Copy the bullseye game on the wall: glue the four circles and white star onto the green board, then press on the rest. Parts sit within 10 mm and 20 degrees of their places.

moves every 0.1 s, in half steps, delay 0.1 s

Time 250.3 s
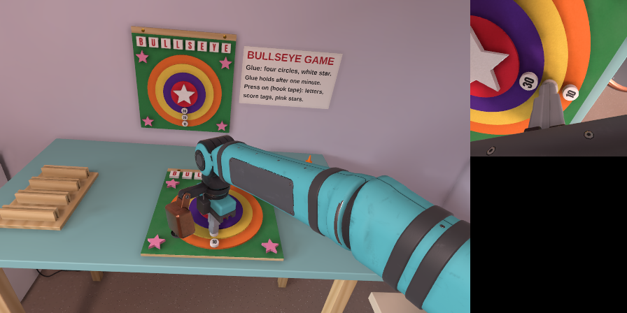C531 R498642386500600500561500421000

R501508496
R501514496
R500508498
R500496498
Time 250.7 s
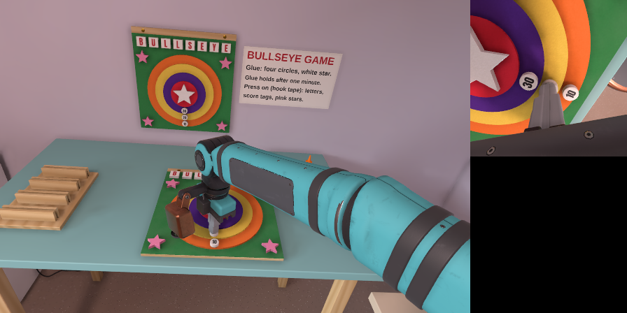C531 R498642386500600500561500421000

R502482500
R503472515
R503468532
R501482539
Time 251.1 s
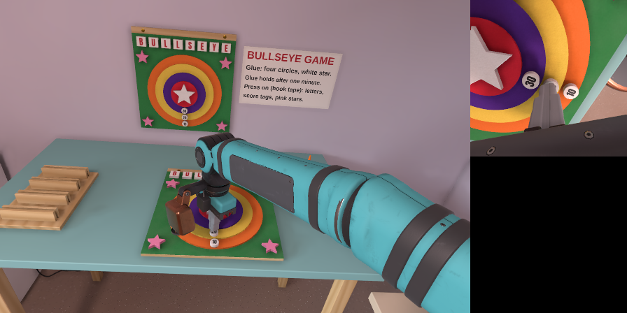C531 R498639387500600500561500421000

R501502537
R502518525
R501526513
R501520502
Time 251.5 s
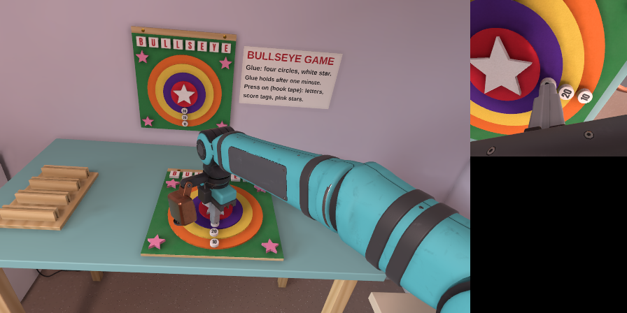C531 R498640393500600500561500421000

R500508498
R500498498
R500490498
R500498498
R500508498
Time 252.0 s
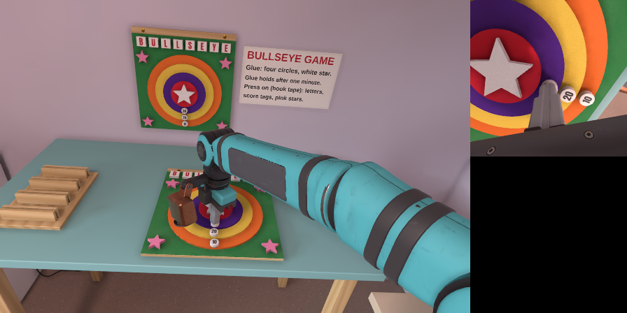C531 R498640393500600500561500421000

R501514496
R500508498
R500498498
R500490498
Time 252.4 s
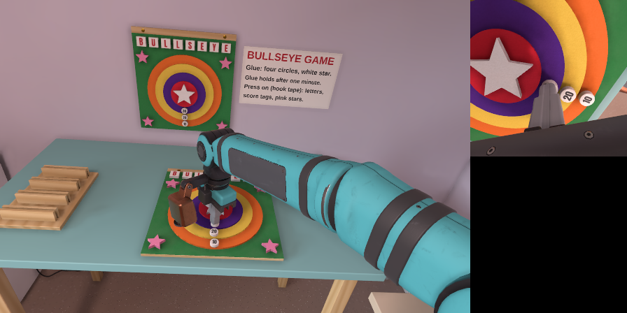C531 R498640393500600500561500421000

R500498498
R501508496
R501514496
R500508498
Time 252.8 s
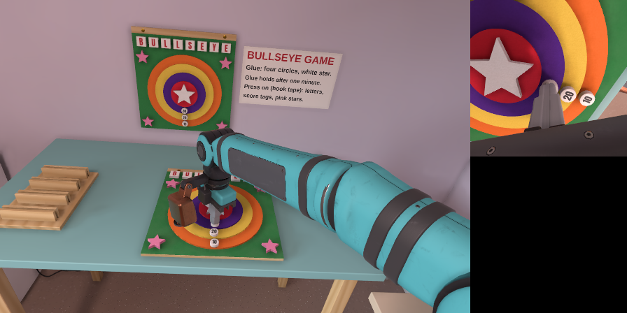C531 R498640393500600500561500421000

R500498498
R500490498
R500498498
R501508496
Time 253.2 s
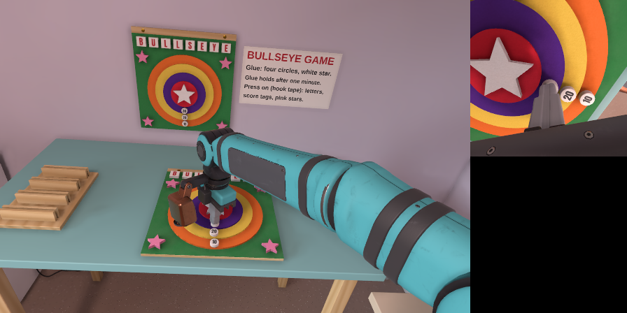C531 R498640393500600500561500421000

R503514497
hold
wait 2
R502494499
R507478496
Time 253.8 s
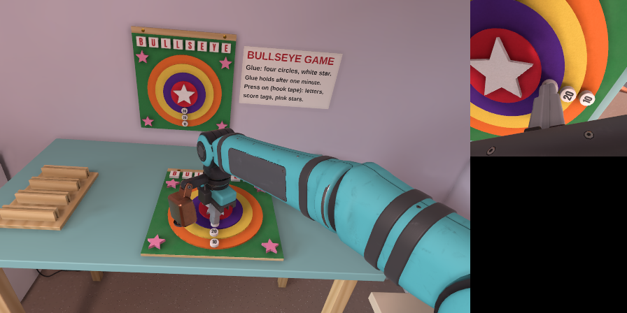C531 R498640393500600500561500421000

R532466485
R567458471
R610472453
R644490442
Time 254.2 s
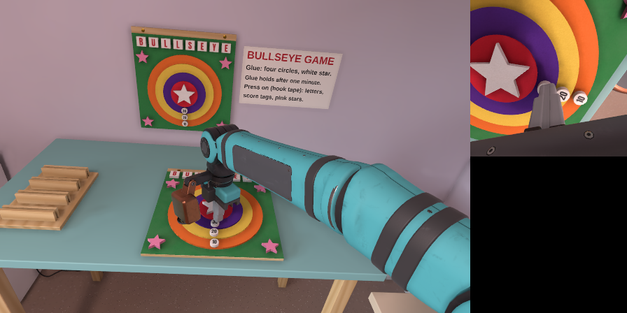C531 R502637392500600500561500421000

R655512437
R651526438
R617540450
R578546467
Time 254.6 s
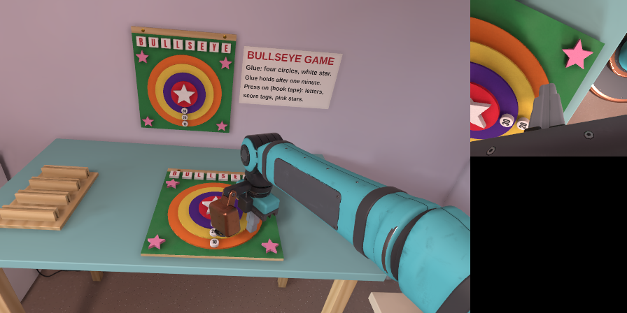C531 R526637383499600500561501421000

R539544483
R516538494
R505522495
hold
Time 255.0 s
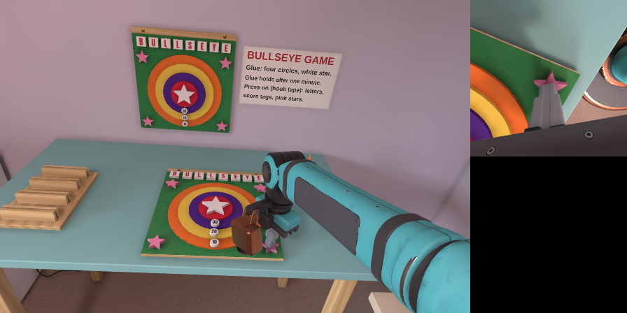C531 R535644379500600500561500421000

R500500498
R500490498
R500500498
R500510498
R500516498
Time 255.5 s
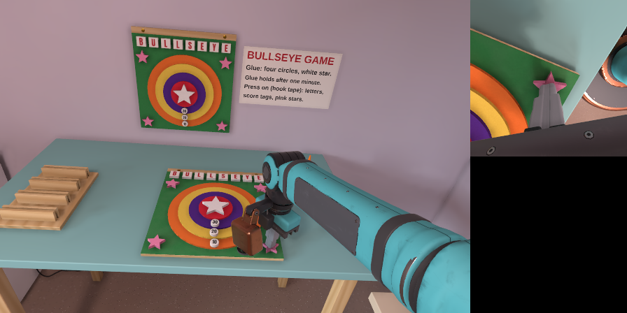C531 R536644379500600500561500421000

R500510498
R500498498
R500484502
R500470525
R499460555
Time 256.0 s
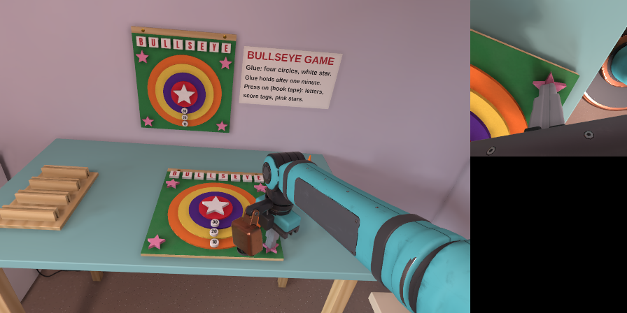C531 R536644379500600500561500421000

R497464598
R496472635
R494482659
R496490670
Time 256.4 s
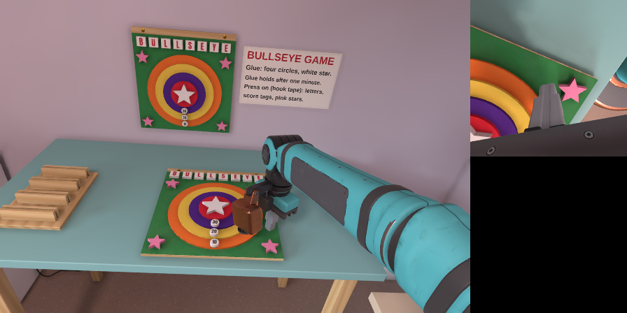C531 R535638392500600500561500421000

R496498670
R496504668
R499512658
R499518642
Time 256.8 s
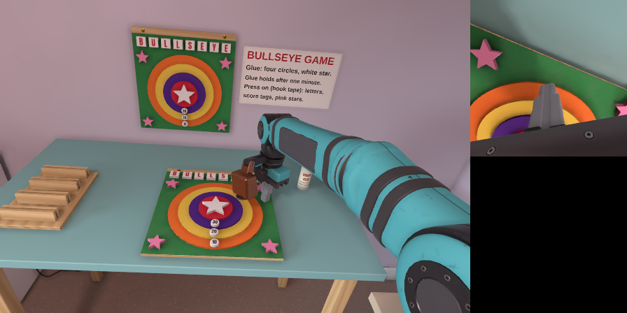C531 R535638420500600499561499421000

R499528605
R499534565
R501534529
R502528509
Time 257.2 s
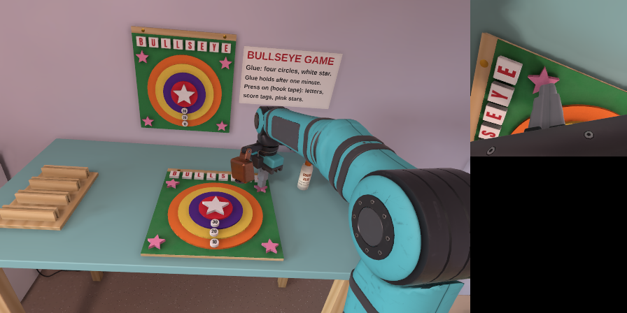C531 R534642440500600499561499421000

R502518500
R500510498
R500500498
R500490498
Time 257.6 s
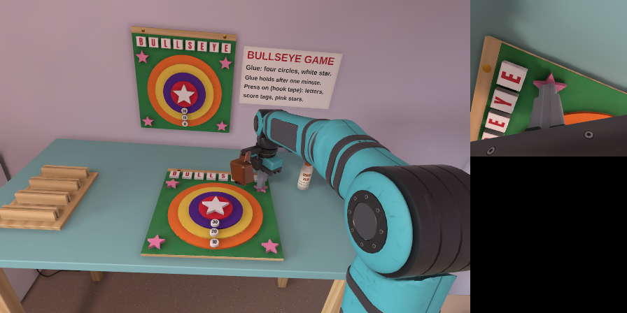C531 R534644441500600500561500421000

R502500499
R500510498
R501514496
R501510496
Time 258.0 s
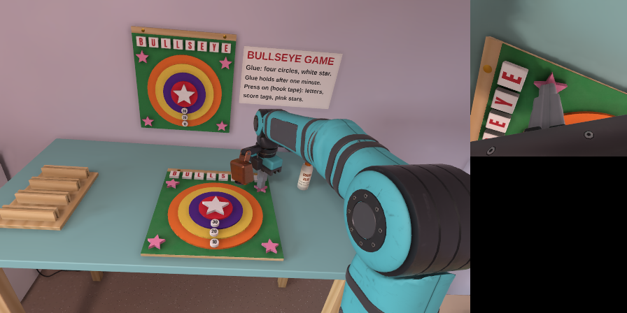C531 R534644442500600500561500421000

R501498496
R500482500
R501464515
R498450534
R498464557
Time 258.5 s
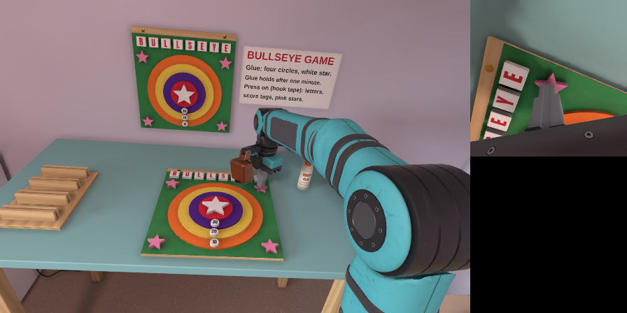C531 R534643442500600500561500421000

R497490571
R498520559
R497536538
R499538514
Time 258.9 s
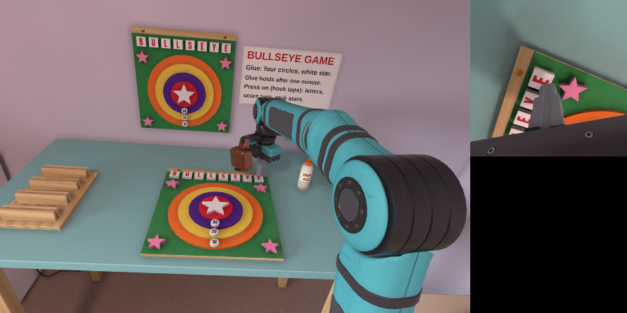C531 R533640452500600500561500421000

R500530502
R502518499
R502510499
R502500499
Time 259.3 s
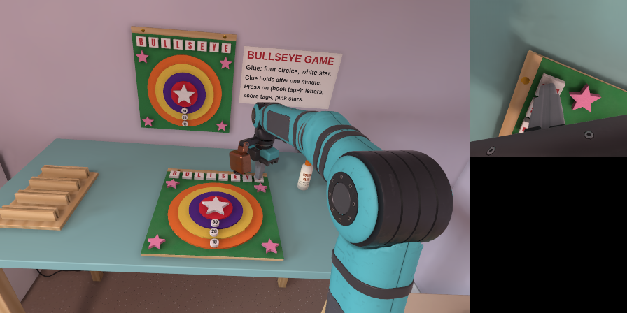C531 R533644454500600500561500421000

R502490499
R502498499
R501510496
R501514496
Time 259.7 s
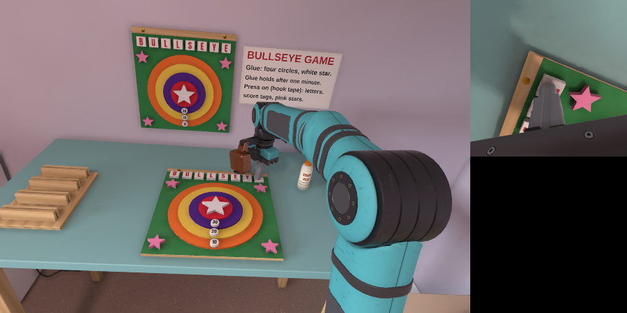C531 R533644455500600500561500421000

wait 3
R501498496
R497484497
R476478496
R454476495
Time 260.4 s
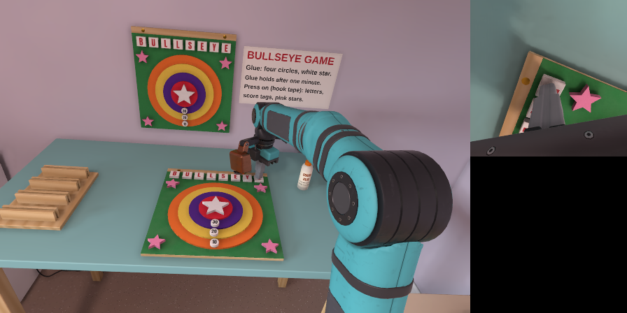C531 R533644455500600500561500421000

R444490495
R446506495
R464518497
R482524498
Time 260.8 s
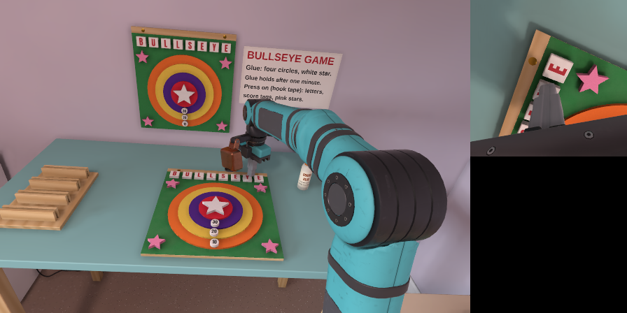C531 R525642454501600500561500421000

R495520497
R500510498
R500500498
R500490498
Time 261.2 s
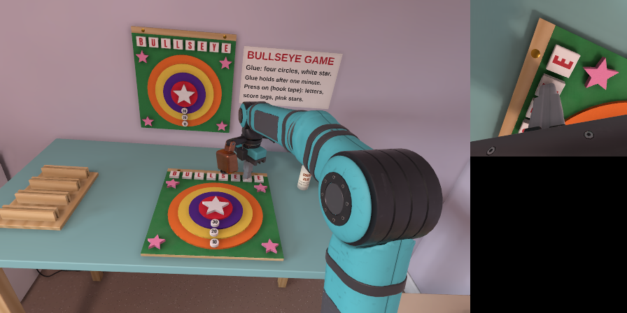C531 R523644454500600500561500421000

R500498498
R503510497
R503514497
R503510497
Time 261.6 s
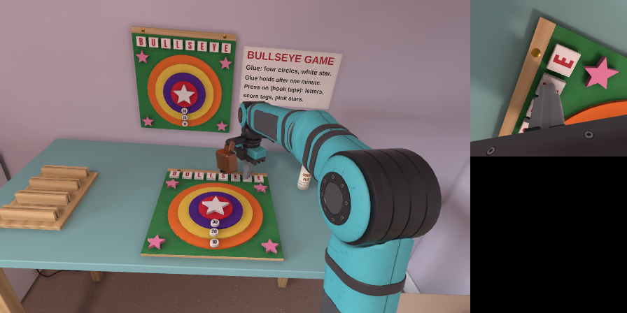C531 R523644454500600500561500421000

R502498499
R499484498
R478478497
R456476495
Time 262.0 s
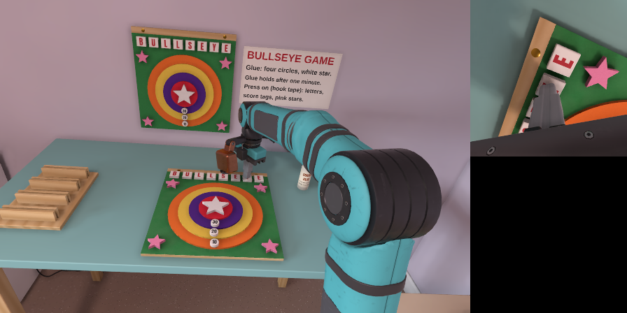C531 R523644454500600500561500421000

R444490495
R447506497
R464520497
R482526498
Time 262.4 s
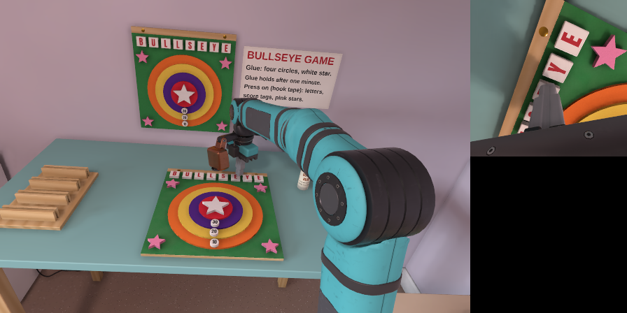C531 R515642454501600500561500421000

hold
hold
R500500498
R500490498
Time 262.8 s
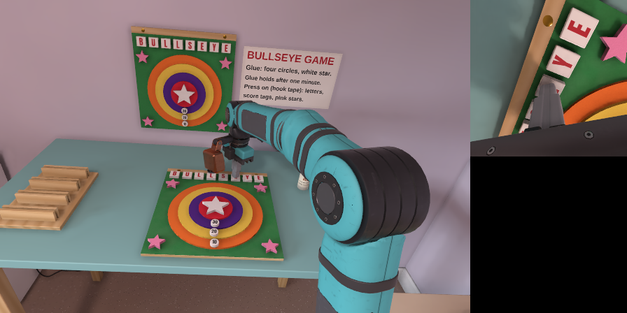C531 R513644454500600500561500420000

R500498498
R501510496
hold
hold
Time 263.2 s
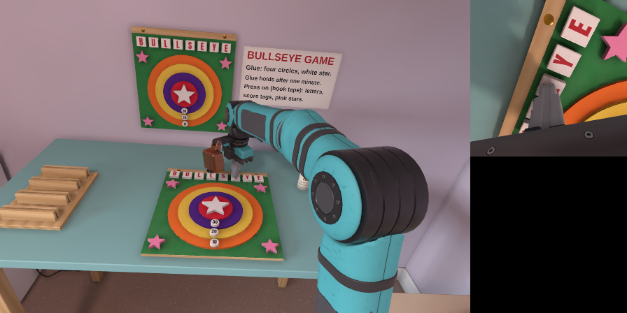C531 R512644454500600500561500421000

R503498497
R499484498
R476478496
R454476495
R439490496
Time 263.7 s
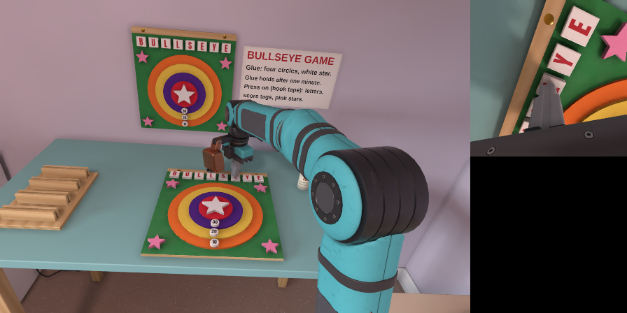C531 R512643454500600500561500421000

R443506497
R462518497
R482524498
R497520497
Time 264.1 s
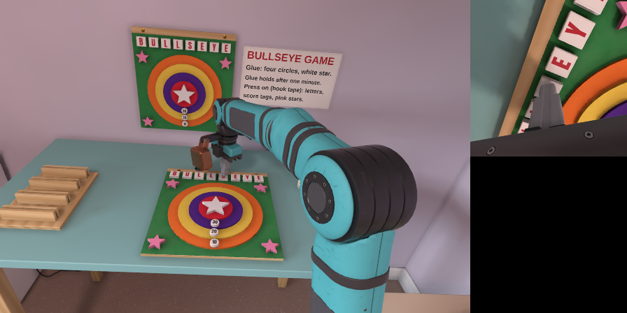C531 R502643454501600500561500421000

R500510498
R500500498
R500490498
R500498498
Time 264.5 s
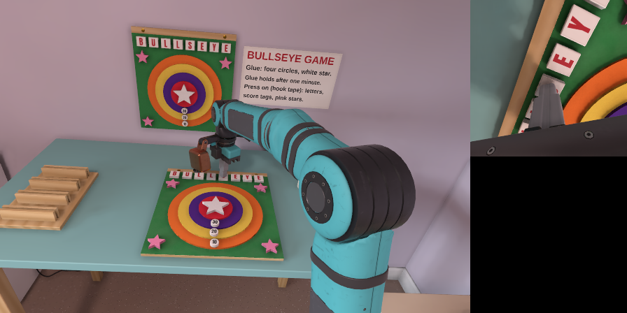C531 R502644454500600500561500421000

R500510498
hold
R500512498
hold
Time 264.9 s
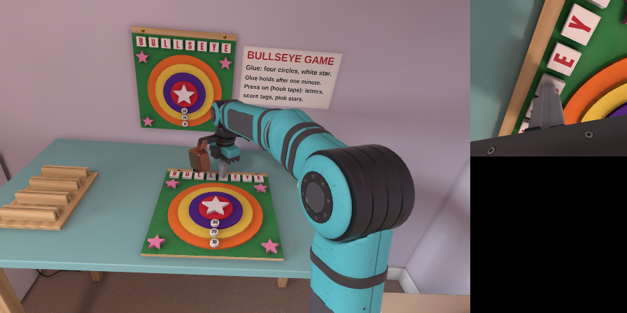C531 R502644454500600500561500421000

hold
R500498498
R499484498
R478478497
R456476495
R444490495
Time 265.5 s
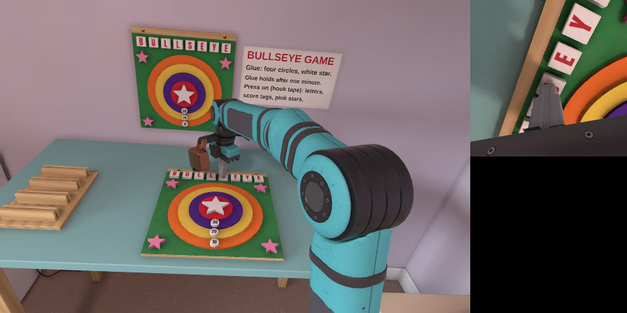C531 R501643454500600500561500421000

R445506497
R464518497
R482524498
R497518497
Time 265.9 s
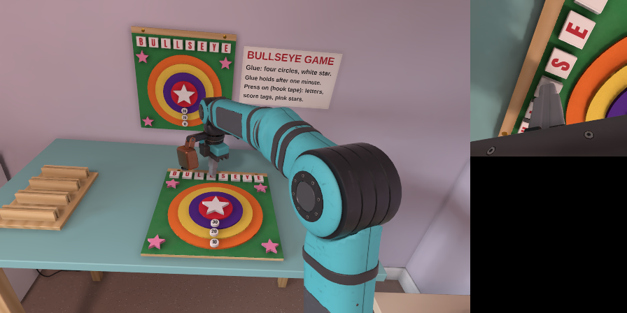C531 R492643453501600500561500421000

hold
R500500498
R500490498
R500498498
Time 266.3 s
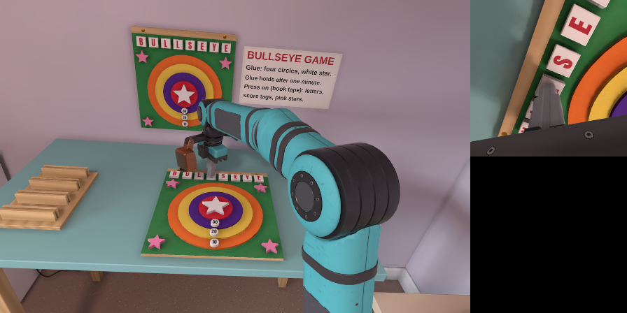C531 R491644453500600500561500421000

R502510499
R503514497
R503510497
R503498497
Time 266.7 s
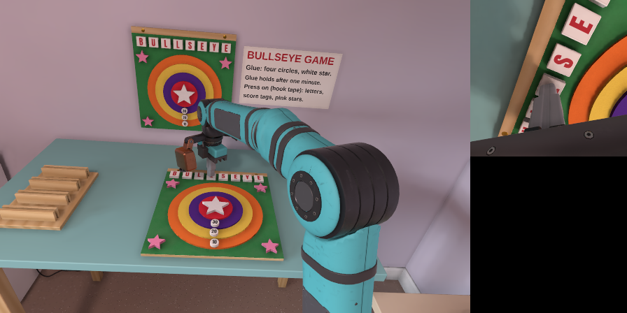C531 R491644453500600500561500421000

R499484498
R478478497
R455476497
R441490496
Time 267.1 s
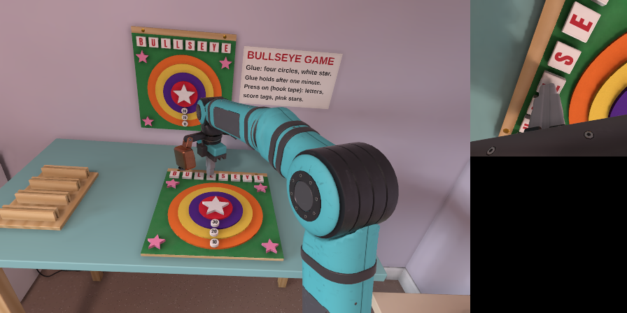C531 R490642453500600500561500421000

R443506497
R464520497
R483524496
R497518497
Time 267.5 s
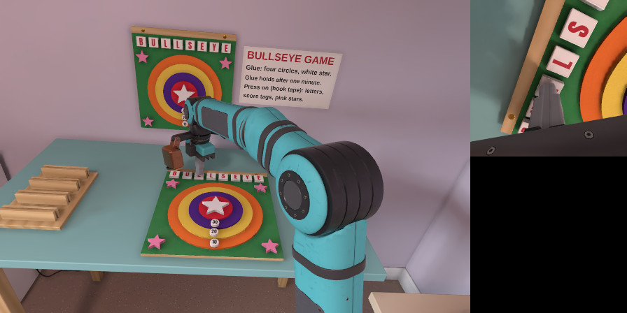C531 R481644453501600500561500421000

hold
R500500498
R500490498
R500498498
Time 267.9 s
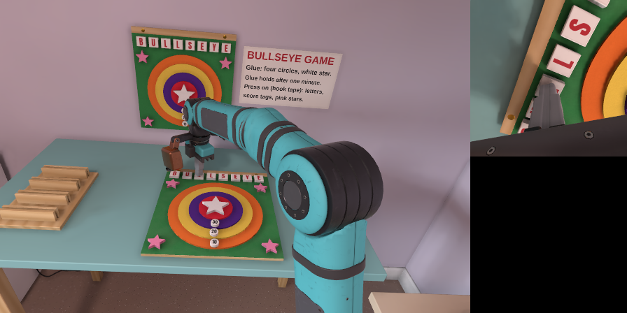C531 R481644453500600500561500421000

R500510498
R503514497
R502510499
R502498499
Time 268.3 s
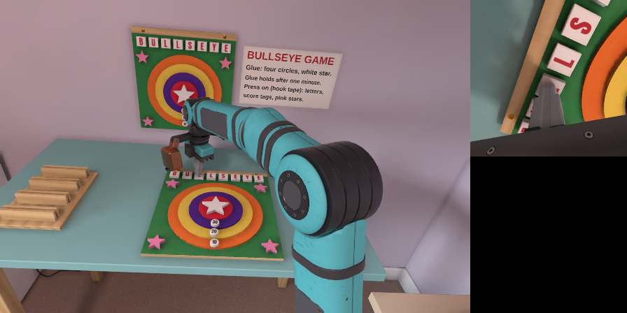C531 R481644453500600500561500421000

R499484498
R478478497
R456476495
R444490495
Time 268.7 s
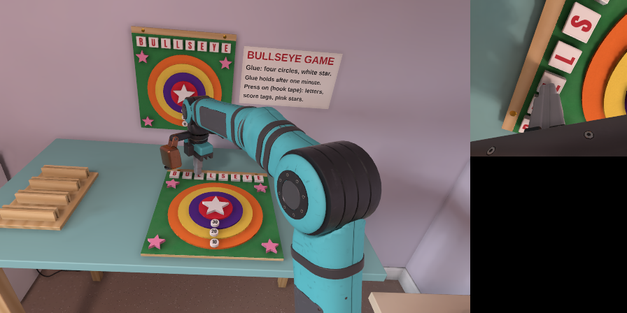C531 R479642453500600500561500421000

R447506497
R466520498
R484524498
R495518497
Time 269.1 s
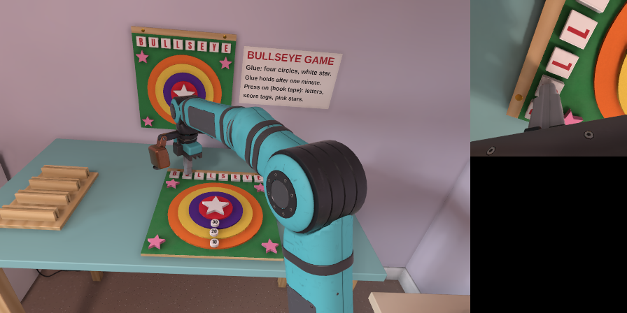C531 R471644453501600500561500421000

R499510496
R499500496
R499490496
R501498496
R501510496
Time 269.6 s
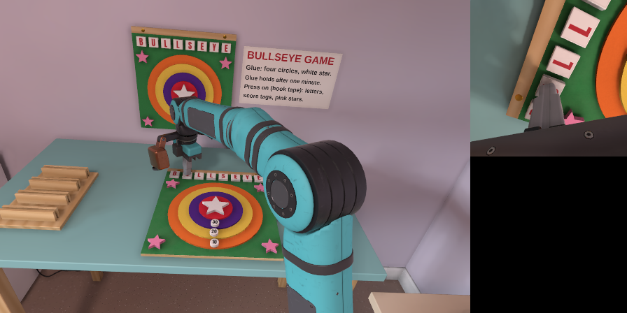C531 R471644453500600500561500420000

R503514497
hold
hold
R502512499
hold
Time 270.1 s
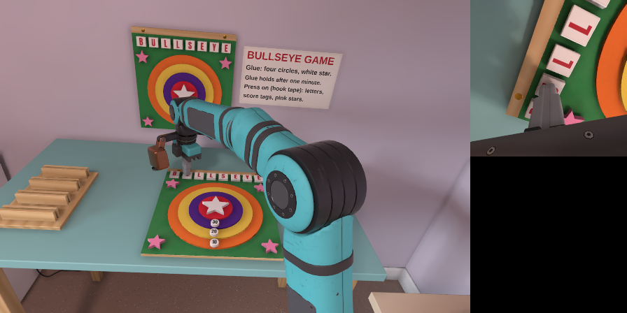C531 R470644453500600500561500421000

hold
R502498499
R499484498
R478478499
R453476497
R439488496
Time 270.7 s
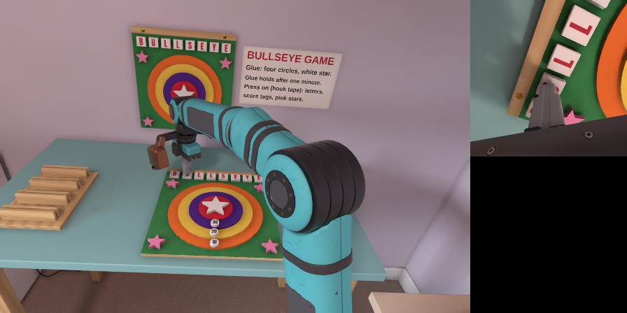C531 R470643453500600500561500421000

R443506498
R461520499
R482524498
R497518497
